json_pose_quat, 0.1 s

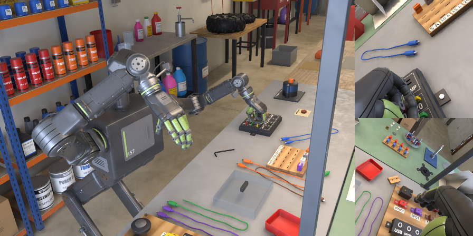R 418 -145 1185, 0 0 -100, 100 0 0, 96, tips 15 -12 123, 21 106 124, 4 106 125, -13 107 122, -28 104 102. L 299 559 894, -7 -2 -100, -99 -15 7, 0, tips 17 -38 105, 20 -49 104, 7 -44 68, -10 -41 61, -22 -40 55. Base. Camera 1031 -796 1676, -61 67 -44, 76 65 -5
{"right": {"position": [0.418, -0.145, 1.185], "rotation": [0.000, 0.707, 0.707, 0.001], "gripper": 0.096, "thumb": [0.015, -0.012, 0.123], "index": [0.021, 0.106, 0.124], "middle": [0.004, 0.106, 0.125], "ring": [-0.013, 0.107, 0.122], "little": [-0.028, 0.104, 0.102]}, "left": {"position": [0.299, 0.559, 0.894], "rotation": [0.029, 0.759, -0.650, -0.019], "gripper": 0.000, "thumb": [0.017, -0.038, 0.105], "index": [0.020, -0.049, 0.104], "middle": [0.007, -0.044, 0.068], "ring": [-0.010, -0.041, 0.061], "little": [-0.022, -0.040, 0.055]}, "base": [0.000, 0.000, 0.000]}

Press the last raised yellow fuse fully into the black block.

{"right": {"position": [0.419, -0.145, 1.185], "rotation": [0.000, 0.707, 0.707, 0.000]}, "left": {"position": [0.296, 0.560, 0.877], "rotation": [0.043, 0.759, -0.649, -0.028], "thumb": [0.018, -0.040, 0.105], "index": [0.020, -0.050, 0.106], "little": [-0.021, -0.040, 0.055]}}
